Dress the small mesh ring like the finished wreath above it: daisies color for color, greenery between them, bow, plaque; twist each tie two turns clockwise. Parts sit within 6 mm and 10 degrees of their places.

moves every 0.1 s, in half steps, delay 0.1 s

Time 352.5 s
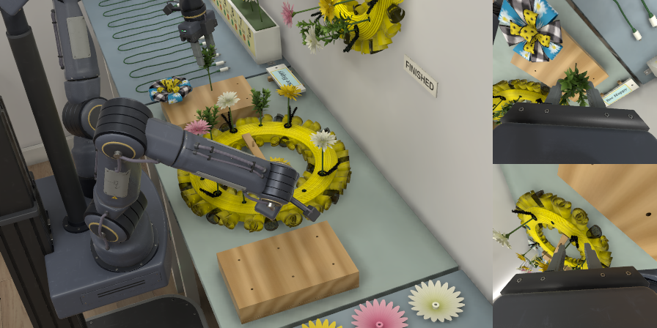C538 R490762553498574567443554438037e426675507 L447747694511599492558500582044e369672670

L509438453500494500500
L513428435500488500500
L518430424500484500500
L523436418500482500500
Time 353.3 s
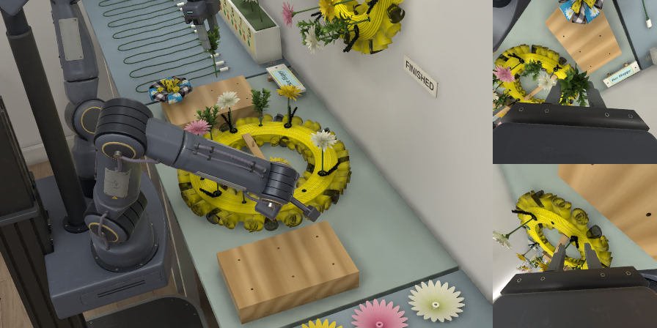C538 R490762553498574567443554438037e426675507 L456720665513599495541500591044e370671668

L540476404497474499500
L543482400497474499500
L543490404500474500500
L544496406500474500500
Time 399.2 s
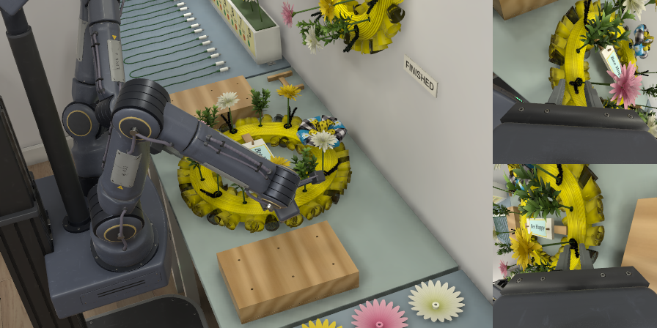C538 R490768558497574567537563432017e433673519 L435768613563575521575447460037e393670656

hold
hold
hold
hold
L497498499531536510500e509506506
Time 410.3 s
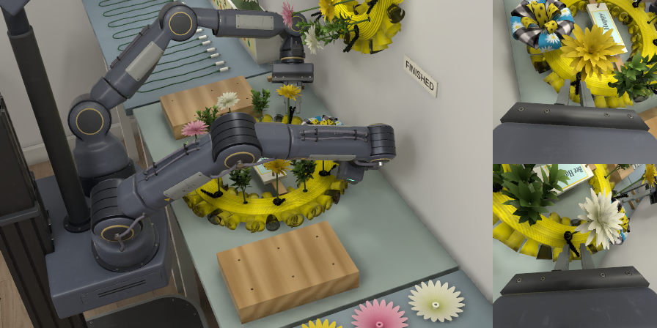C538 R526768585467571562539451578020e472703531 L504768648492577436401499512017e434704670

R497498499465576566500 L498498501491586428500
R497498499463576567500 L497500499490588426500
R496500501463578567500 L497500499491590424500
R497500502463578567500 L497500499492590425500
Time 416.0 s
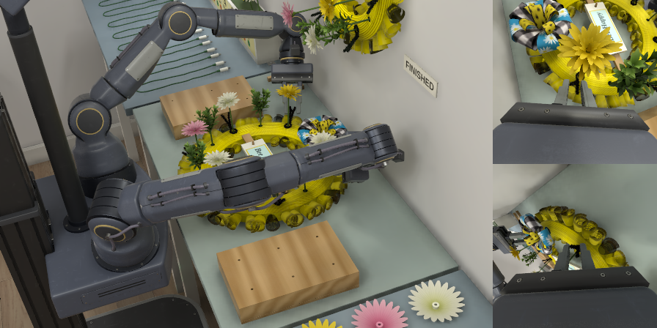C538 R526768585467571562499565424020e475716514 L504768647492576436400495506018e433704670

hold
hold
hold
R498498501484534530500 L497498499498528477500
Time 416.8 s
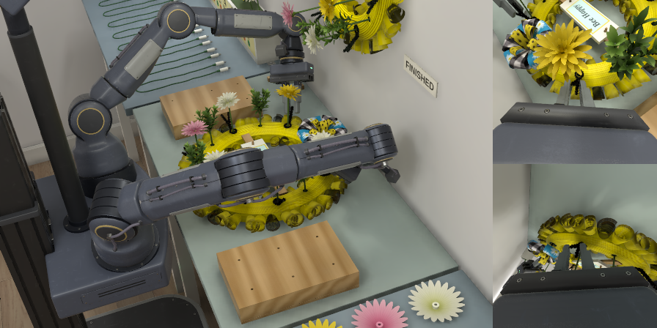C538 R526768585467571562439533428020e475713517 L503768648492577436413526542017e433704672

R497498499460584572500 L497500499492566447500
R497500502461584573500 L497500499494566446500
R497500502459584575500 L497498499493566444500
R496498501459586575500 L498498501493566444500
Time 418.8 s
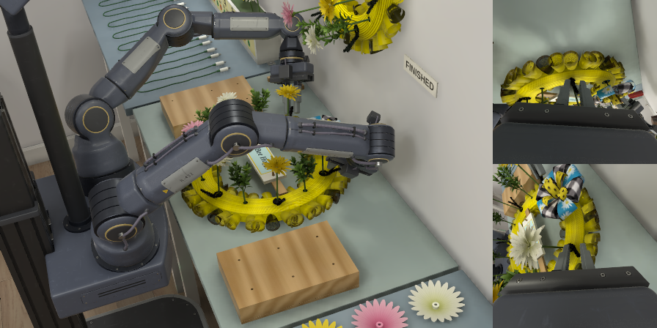C538 R526768585466571562584552486020e471701539 L503768648492577436583469453017e430715686

R498498501491518516500 L497498499
hold
L499498498500500500500
hold
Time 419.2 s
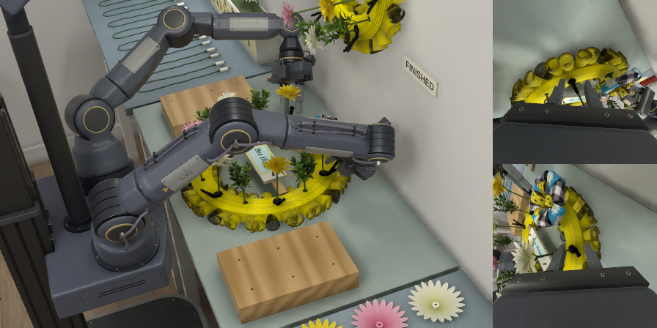C538 R526768585466571562574560471037e471701540 L503768648492576436574461445037e429716687

R497498499503494493500 L497498499501494504500
R498496497517466469500 L498496504504464531500
R500492493531434442500 L499492506508432558500
R501494494539418429500 L499492503509416569500
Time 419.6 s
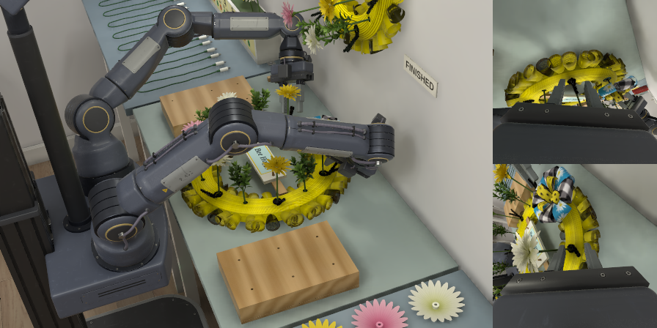C538 R526768585467571562587549490037e471701539 L503768648492576436588475459037e430716686

R499496498540416428500 L497496499509414572500e503494491
R497498499539416427500 L497498499509414572500
R497498499539416427500 L497500499509414572500
R497498499540416428500 L497498499509414572500
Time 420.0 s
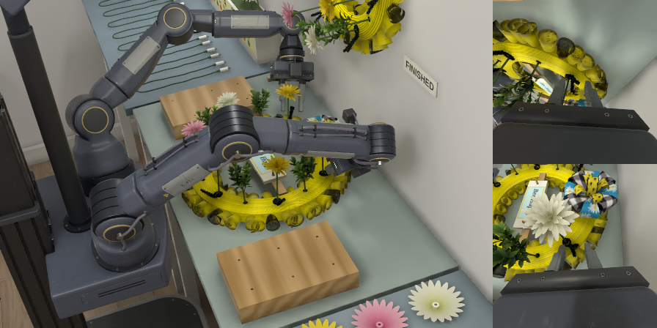C538 R526767585467572562584492554037e471702535 L504767648492576436594528522037e430713684

R500498500540416428500 L497498499509414572500
R500498500539414427500 L497498499510412574500
R497498499539416427500 L497500499509414572500
R497498499539416427500 L497500499509414572500
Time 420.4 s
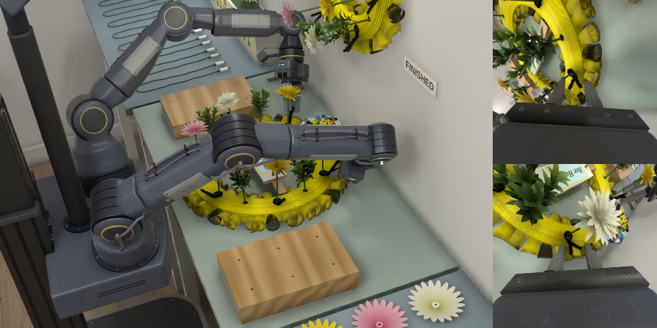C538 R526767585466571561519441579037e472704530 L503767648492577436535562570037e431709680

R497498499540416428500 L497500499509414572500
R495502503541414425500 L498502497509412572500
R495506506538422432483 L498504494508420568480
R496502505522450458500 L497502495505450543500
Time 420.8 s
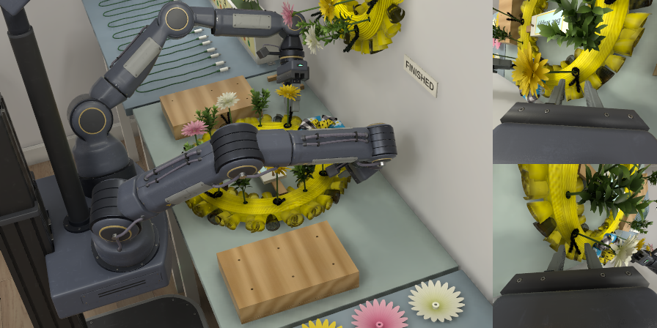C538 R526768585467571562440433545037e473706526 L503768648492577436454554570037e431706676

R498500501507484485500
R496498501
R497498499500500500500 L498498501500500500500
hold
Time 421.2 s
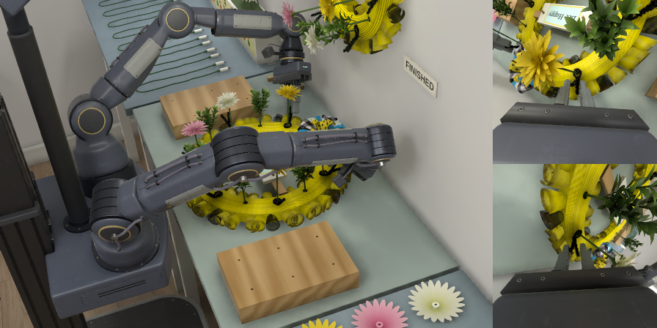C538 R526768585467571562427439531020e473706524 L503768647492577436438546564017e432706675

hold
hold
R496500501483534529500 L497498499496536469500
R496500501469566558500 L496498501491572438500
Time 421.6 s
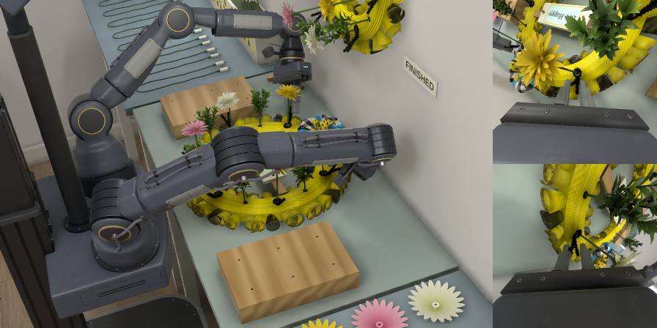C538 R526768585467571562430437535020e473707524 L503768648492577436442548565017e432706675

R498498501463578567500 L496500501491584428500
R500498500462580568500 L498500501491586428500
R497498499462580568500 L498500501491586428500
R497498499462580568500 L497498499491586428500
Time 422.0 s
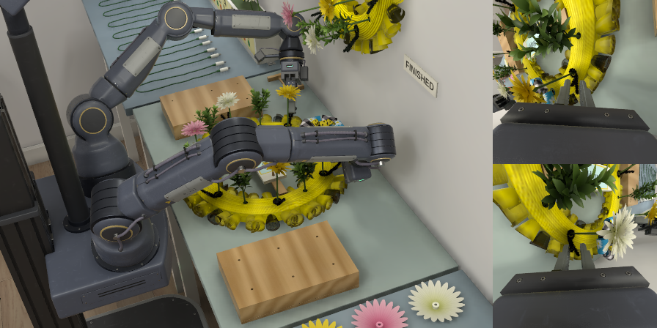C538 R526768586467572561499435576020e473704528 L503768648492576436521564574017e431708678

R497498499463578567500 L499498498491586428500
R497498499465578568500 L497500499491586428500
R497498499463580569500 L497498499490586426500
R497498499462580568500 L497498499491586428500
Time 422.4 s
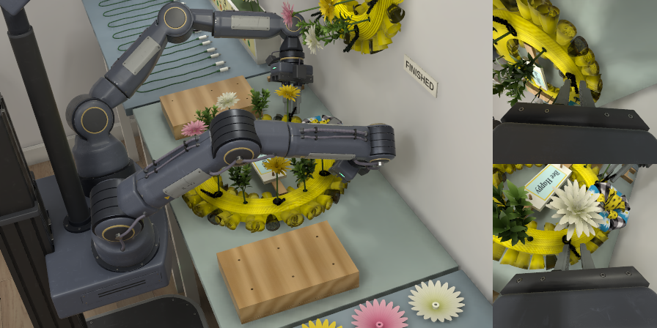C538 R526768585466571562569474568020e472703533 L503769648492576436587537534017e430711682

R497498499462580568500 L497498499493586427500
R497498499462580568500 L497498499490586426500
R497500502463580569500 L497498499490588426500
R497500502466572563500 L498500501492580432520
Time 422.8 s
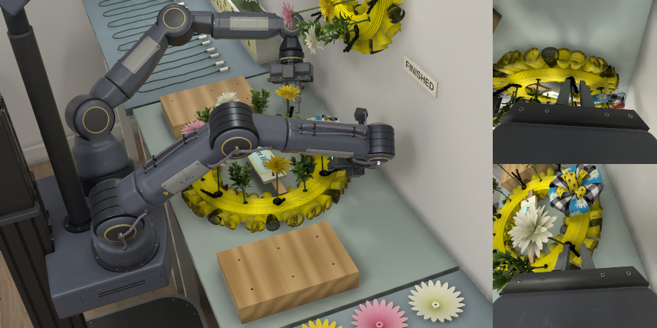C538 R526768585467572561594531515020e471701537 L503768648492576436594485470017e430714686

R497498499479546539500 L497500499495550457500
R497498499493518515500 L497500499499518484500
hold
hold
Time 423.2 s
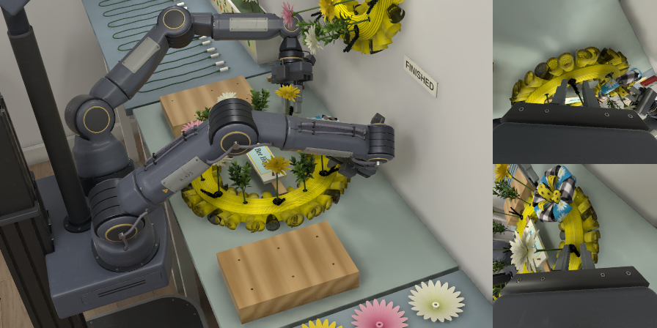C538 R526768585467571562583553484020e471701539 L503769648492576436573461445035e429717688

L497498499
L497498499502494506500
L498494501504464531500
L499492506505432557500
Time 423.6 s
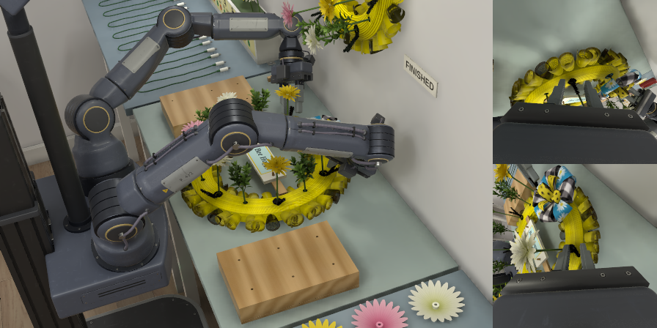C538 R526768586467571562583553484020e471701539 L503768648492577436578465448037e429716687

L498492504507416570500
L497496499509414572500
L497498499510414571500
L497498499509414572500
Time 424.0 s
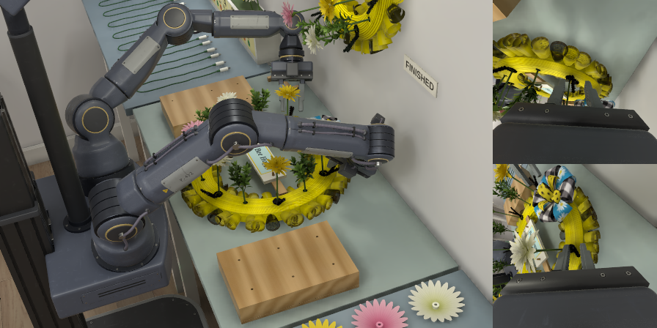C538 R526768586467571562583553484020e471701539 L503768649492576436599515506037e430713684

L497498499507416570500
L499498498507416570500
L497500499510412574500
L497500499510414574500
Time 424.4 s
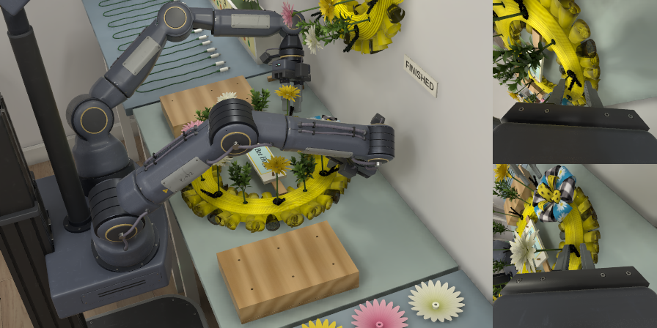C538 R526768585467571562583553484020e471701539 L503767648492576436555557561037e430710681

L497498499509414572500
L499498498509412572500
L498502497509414572500
L497506495507422566480
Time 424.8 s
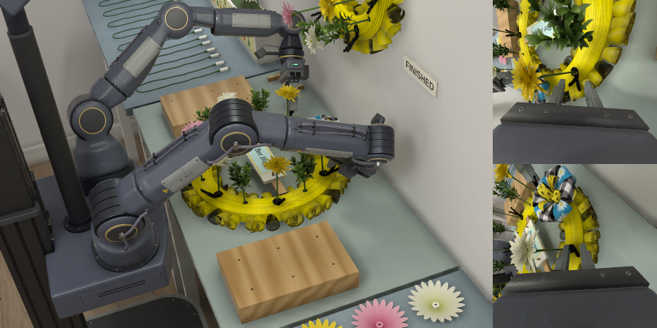C538 R526768585467571562583553484020e471701539 L503768648492576436473560575037e431707677

L498504497505450543500
hold
L497498499
R497498499498502501500 L497500499499504496500
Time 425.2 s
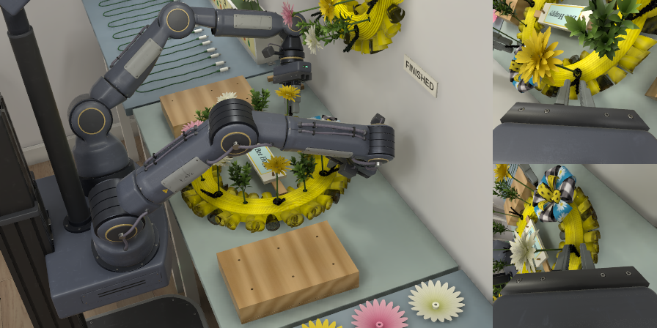C538 R526768585467571562583553484020e471701539 L503768648492576436438546563018e432706674

R497498499494514512500 L497500499496530473500
R498498501486526522491e501502516 L497498499495560450494
R498500501485532527500 L497498499494574439500
R498498501485532527500 L497498499493574437500
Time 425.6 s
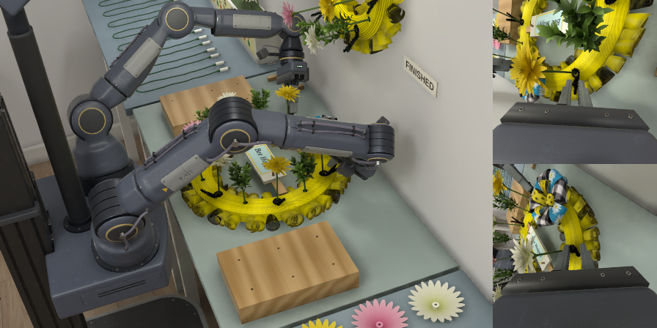C538 R526768585467572561574560470020e471701540 L503768648492577436472560575011e432706676

R497498499485532527500 L498498501493574437500
R496498501483532529500 L498498501492576435500
R497498499485532527500 L497500499493576437500
R497498499487532526500 L497500499493572441500
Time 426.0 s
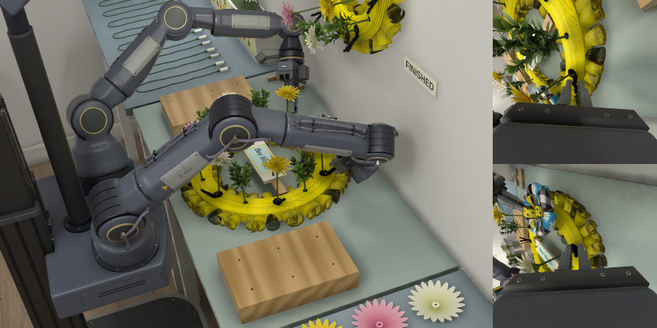C538 R526768585466572561549569447012e471701542 L503768648493576436544560567011e431708679

R497498499491520516500 L497498499495542465500
L499498498498514487500
hold
hold
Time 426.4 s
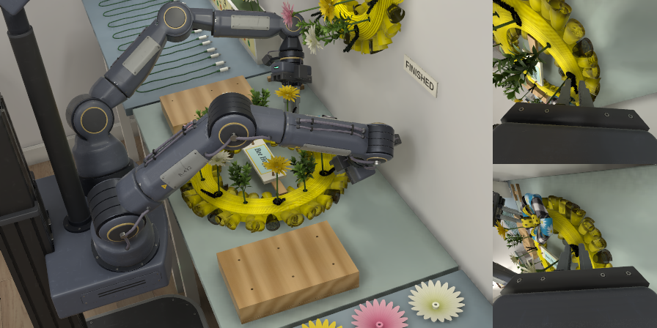C538 R526768585467572561537570438014e471700543 L503769648492577436571549550014e430710681

R498498501499500503514 L496498498500502500514
hold
hold
L497498499499500498500
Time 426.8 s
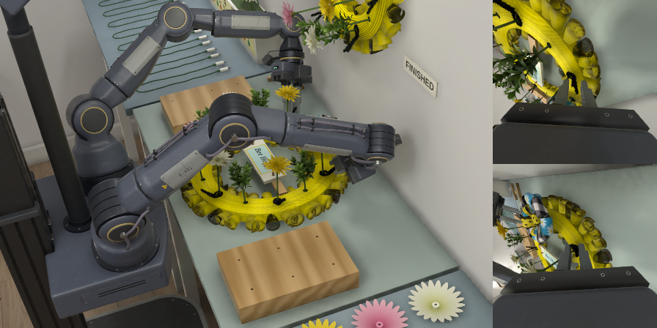C538 R526768585466572561536570438014e471701543 L503769648492577436572549550028e430710681

hold
hold
R502490492 L500490507
R508472477 L500474522
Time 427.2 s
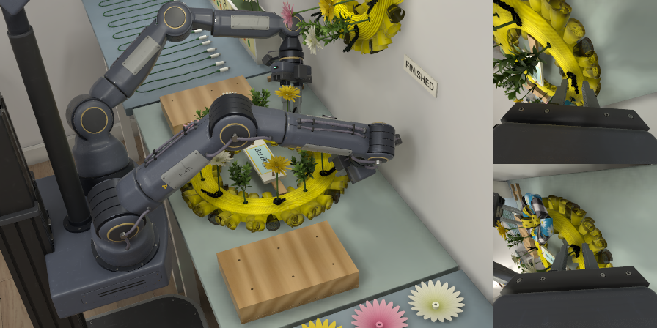C538 R526768585466571561536570438028e471701544 L503768648492576436572549550028e430710681

R509458457503496493509 L497462534501486509509
R504452439509486482500 L489458544504462527500
R485456425516470467500 L475464544505440543500
R461464412522454451500 L460472537503424554500
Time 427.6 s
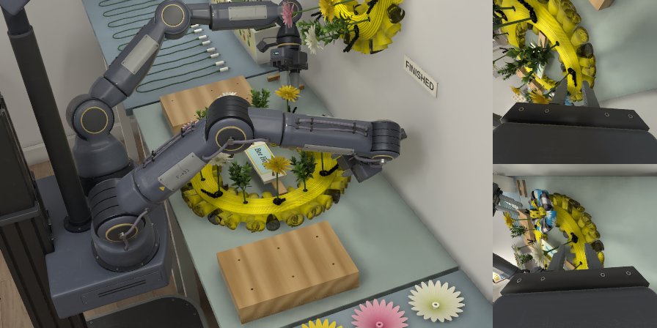C538 R527759575469572562547569445037e470699539 L502761656494577436554556563028e429708682

R444476412526442439500 L451484524501418558500
R433484417529432429500 L450492515502416559500
R429492423530426423500 L448496509501414560500
R428496431527426420500 L449496504498414560500
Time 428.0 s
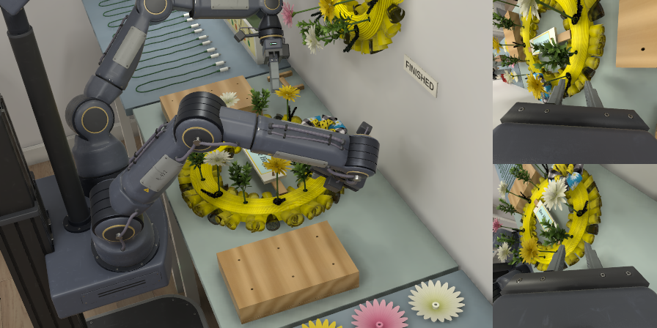C538 R515755557475573564590541488037e457687526 L492758661501577436482563575037e418697683

R426498439525424420500 L452498501496414561500
R426500446522424419500 L454498498493414561500
R430502451519426421500 L456498496492414559500
R428504455517426420500 L455500495491414560500
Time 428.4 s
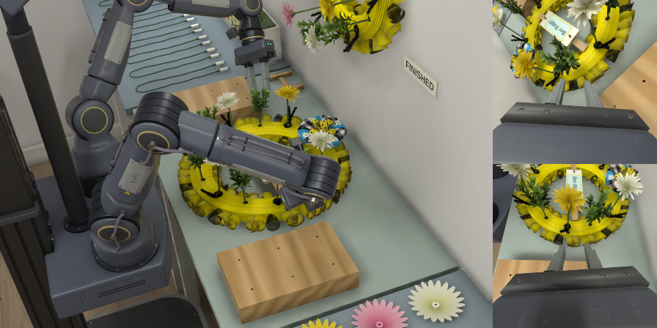C538 R500755544484574566588481543037e440679515 L482758661508576436418541539037e407687680

R424506460515422417500 L454500493489414561500
R421506467512422416500 L452500490486414561500
R420506473509424418500 L452502490485416559500
R420508480507426419500 L450504488482418559500
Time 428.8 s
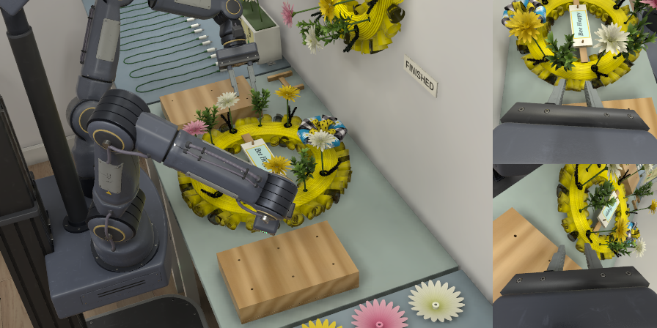C538 R483756536493574567527437573037e424673511 L472758659515576437403499476037e398679675

R415510490505424416500 L447506483481414560500
R413508502502424418500 L444508478481416560500
R413510519498422416500 L447512476482428551500
R419510537496424417500 L462516477486450536500
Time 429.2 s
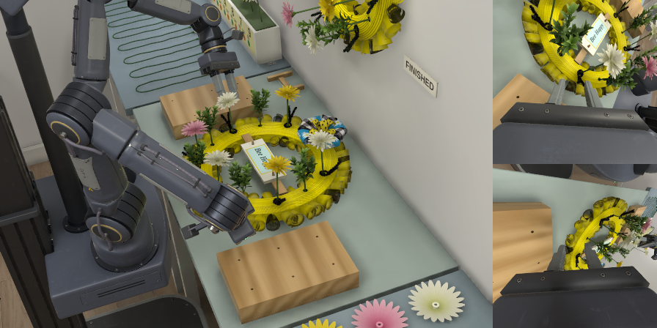C538 R465759535502574567446444563037e406669514 L461760655521575437445456429037e388674671

R426510558495426419500 L480512482492470520500
R435508579493426420500 L490506490497488509500
R452506592493434427500
R468504595492442435500
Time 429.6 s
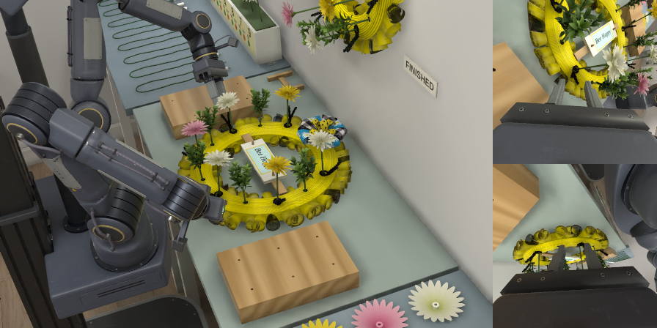C538 R450761549510574567402494521037e385670518 L457762652523575438466446423037e383672669

R484502582493456451500
R492502559496472469500
R499500537497484482500
R500498514
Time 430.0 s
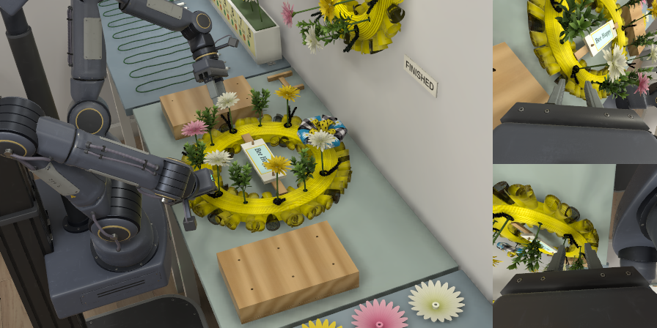C538 R447762565514573567404527492037e376673514 L457762652523575438466446423037e383672669

hold
hold
R500500500
hold
hold
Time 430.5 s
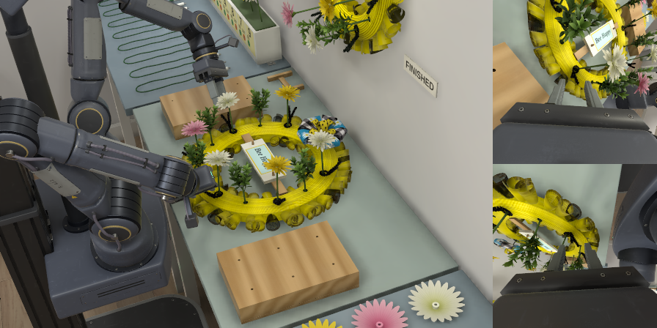C538 R447762566515573567404528491037e376674513 L457762652523575438466446423037e384672669

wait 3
R500500500
R502500499
hold
hold
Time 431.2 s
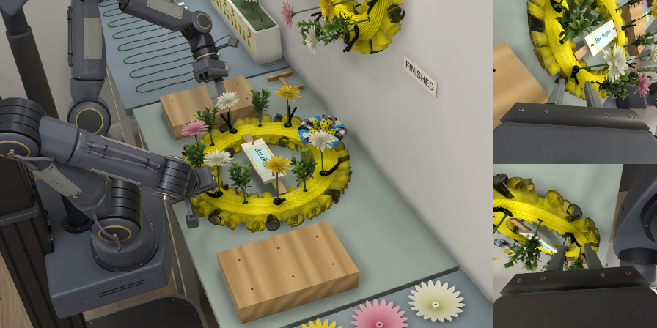C538 R448762566515573567404528491037e377673513 L457762652523575438466446423037e383672669

hold
R498510508 L503510491
R501520516 L506520481
R505522521 L508522477
R504522519 L508520480
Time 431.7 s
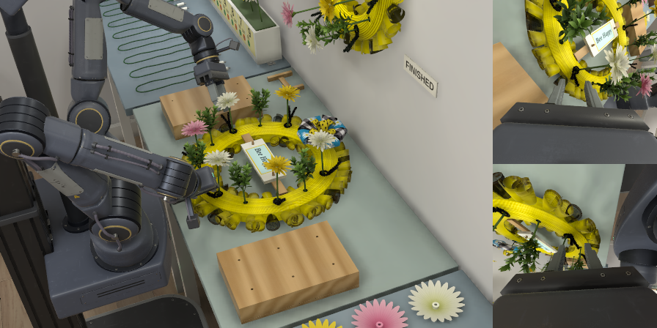C538 R448764568514573567404528491037e380673512 L458764650523575438466446423037e385673669

R501516516 L504516485
R501508509500500500482 L502510492500498500479
R498504504 L499504496
hold
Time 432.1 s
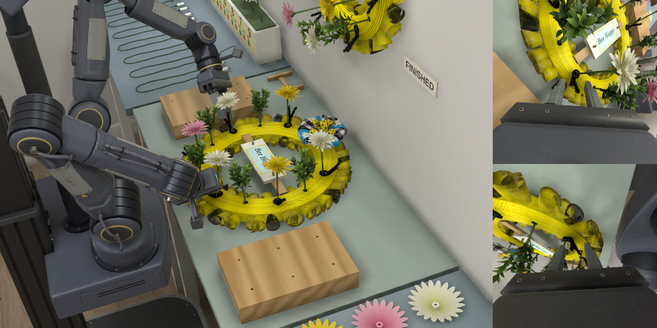C538 R449768571514573567404527490037e387671511 L459768647523575438466446423037e388674669

hold
hold
hold
R499500498501506504500 L498498501501506494500
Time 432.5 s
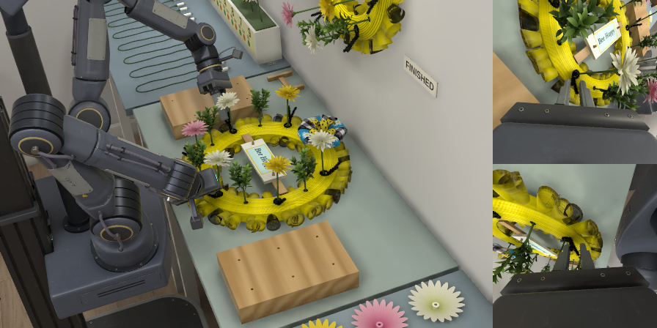C538 R448768572514573567404527490019e388671511 L459768647523575438466446423016e388674669

R500500500507534531500 L498498501511534470500
R500498500513566561500 L500500500521564446500
R499498498517580573500 L500500500525578434500
R497500499515582575500 L500498500525582431500
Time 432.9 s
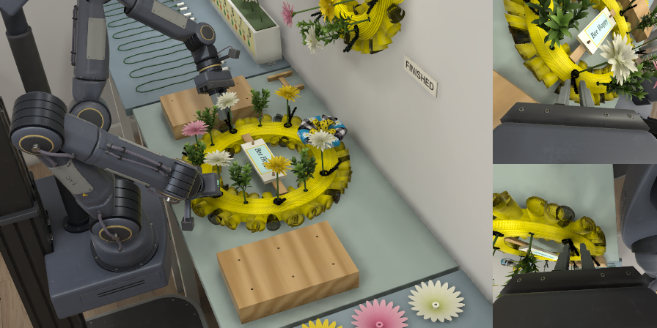C538 R449768572514573567401504516019e388671512 L459768647523575438438462431016e387674670

R497500499516584576500 L497498499527584430500
R497500499516584576500 L497498499525582431500
R497498499516582576500 L499500498525582431500
R499498498516582576500e502500499 L499500498525582431500
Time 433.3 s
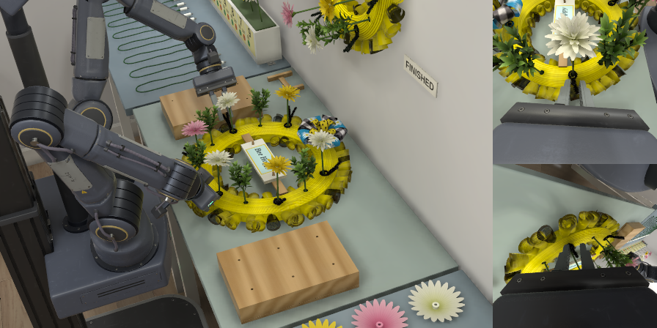C538 R449768572515573567442452566019e387670515 L459768647523574438403514481016e386675673

R500498500518584578500 L499498498525582431500e491508516
R498500501516582576500 L499498498527580433500
R497500499516584576500 L500498500527582430500
R499498498516584576500 L497498499527582430500
